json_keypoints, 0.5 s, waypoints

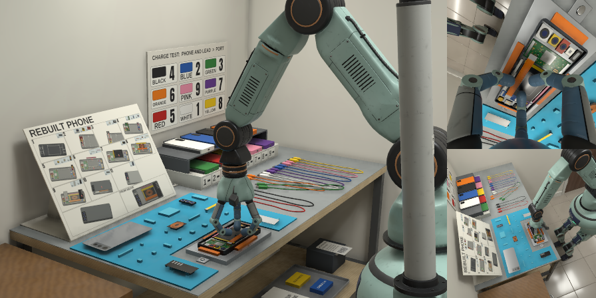R 400 17 25, -7 0 -100, 100 0 -7, 26, tips 0 -21 133, 18 11 133, -18 10 133. Base. Camera -320 1192 614, 53 -81 -26, -84 -55 1
{"arm": {"points": [407.9, 17.4, 144.8, 377.1, 17.1, 26.5, 423.1, 17.1, 23.6], "thumb": [0.0, -20.6, 132.7], "index": [18.4, 10.8, 132.6], "middle": [-18.4, 10.4, 132.8]}, "base": [0.0, 0.0, 0.000]}

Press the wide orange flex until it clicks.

{"arm": {"points": [394.8, 17.1, 143.8, 379.7, 17.0, 23.9, 408.6, 17.0, 23.7], "thumb": [0.0, -12.8, 132.8], "index": [10.9, 6.3, 132.6], "middle": [-9.1, 5.2, 132.9]}, "base": [0.2, -0.2, 0.000]}
